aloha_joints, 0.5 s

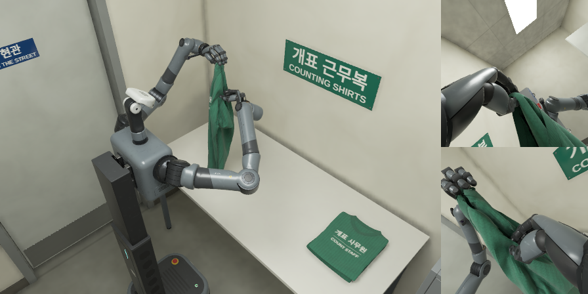R joints 60 66 -31 110 134 -42 48, 526 1 670, -47 87 -16, 88 47 -1, 0, tips 18 43 121, 24 57 123, 6 59 123, -13 57 121. L joints 72 42 -6 83 131 -68 -30, 547 33 825, -6 -87 -49, 4 49 -87, 0, tips 17 -45 120, 25 -60 124, 6 -59 124, -13 -55 121. Torso joints 840. Base. Camera -460 -1176 1668, 48 59 -65, 75 -66 -4
[1.262, 0.731, -0.103, 1.448, 2.288, -1.182, -0.530, 0.00, 0.017, -0.045, 0.120, 0.025, -0.060, 0.124, 0.006, -0.059, 0.124, -0.013, -0.055, 0.121, 1.044, 1.147, -0.546, 1.925, 2.347, -0.724, 0.842, 0.00, 0.018, 0.043, 0.121, 0.024, 0.057, 0.123, 0.006, 0.059, 0.123, -0.013, 0.057, 0.121, 0.840, 0.000, 0.000, 0.000]

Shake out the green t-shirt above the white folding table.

[1.262, 0.731, -0.103, 1.448, 2.289, -1.182, -0.529, 0.00, 0.020, -0.063, 0.111, 0.024, -0.044, 0.118, 0.006, -0.053, 0.121, -0.013, -0.056, 0.121, 1.044, 1.148, -0.545, 1.927, 2.347, -0.724, 0.842, 0.00, 0.020, 0.062, 0.112, 0.023, 0.043, 0.118, 0.006, 0.051, 0.121, -0.013, 0.054, 0.121, 0.840, 0.000, 0.000, 0.000]
